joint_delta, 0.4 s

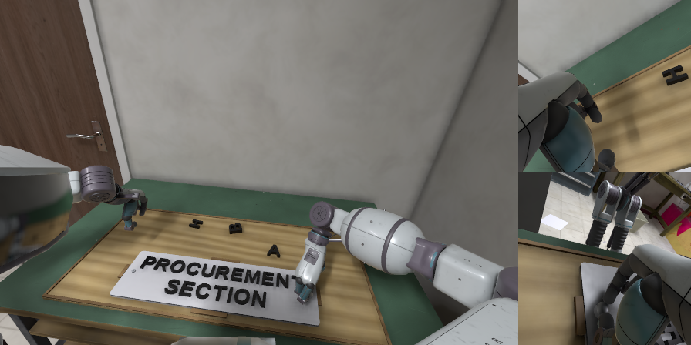R joints 101 72 -95 105 118 -90 -113, 505 -393 23, 0 0 -100, -79 61 0, 7, tips 23 37 133, 27 73 135, 9 56 79. L joints 108 55 -93 115 53 -69 68, 724 204 115, -1 0 -100, -100 -1 1, 28, tips 24 -24 133, 25 -91 135, 9 -54 92. Torso joints 497. Base. Camera 28 -204 689, 89 -4 -46, -2 -100 5

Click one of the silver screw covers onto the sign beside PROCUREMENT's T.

R499502502500501499498493t502511495i502489495m500500500 L499500500500499500501501t500500500i500500500m500500500 B500500500
